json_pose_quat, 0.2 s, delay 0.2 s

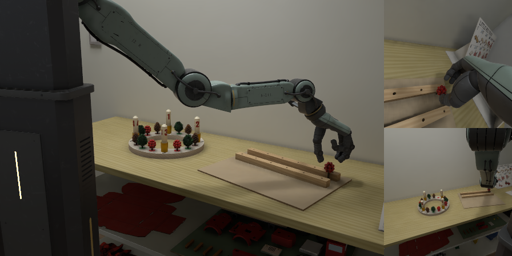R 454 -684 88, 1 -3 -100, 37 -93 4, 44, tips 20 25 149, 31 88 150, 8 88 150, -13 48 80. Base. Camera -813 -559 506, 93 26 -26, 27 -96 1
{"arm": {"position": [0.454, -0.684, 0.088], "rotation": [0.017, 0.982, 0.189, 0.004], "gripper": 0.044, "thumb": [0.020, 0.025, 0.149], "index": [0.031, 0.088, 0.150], "middle": [0.008, 0.088, 0.150], "ring": [-0.013, 0.048, 0.080]}, "base": [0.000, 0.000, 0.000]}

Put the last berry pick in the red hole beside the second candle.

{"arm": {"position": [0.455, -0.683, 0.064], "thumb": [0.020, 0.026, 0.149], "middle": [0.008, 0.087, 0.150], "ring": [-0.013, 0.049, 0.080]}}
